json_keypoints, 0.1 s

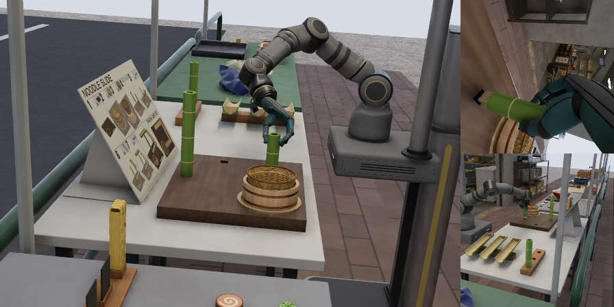R 368 407 129, 17 69 -70, -97 23 -1, 26, tips 14 20 105, 17 59 105, 3 57 106. Base. Camera 399 1877 582, 5 -95 -32, -100 -7 6
{"arm": {"points": [346.6, 324.4, 213.0, 389.9, 402.0, 129.1, 345.2, 412.6, 128.5], "thumb": [14.1, 19.6, 105.0], "index": [17.1, 58.7, 105.2], "middle": [2.7, 57.5, 105.6]}, "base": [0.0, 0.0, 0.000]}

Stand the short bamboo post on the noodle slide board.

{"arm": {"points": [346.7, 324.3, 208.3, 383.0, 403.6, 124.3, 352.4, 410.8, 123.9], "thumb": [14.8, 31.6, 102.7], "index": [17.1, 50.3, 103.3], "middle": [2.8, 54.3, 104.5]}}
